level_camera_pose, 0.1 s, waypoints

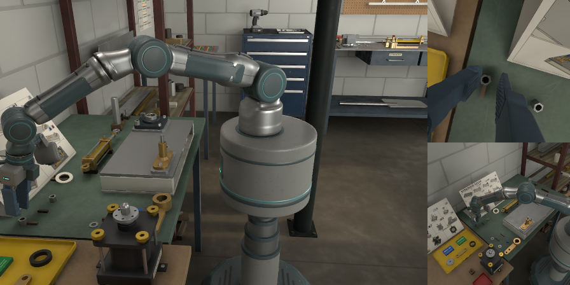R -540 571 842, -20 98 2, 8 -1 100, 28. Base. Camera 1441, 0 41 91, 100 0 0
R365643460480598502508499600028 B500500500

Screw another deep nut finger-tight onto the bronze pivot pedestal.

R365644459480598500495499600031
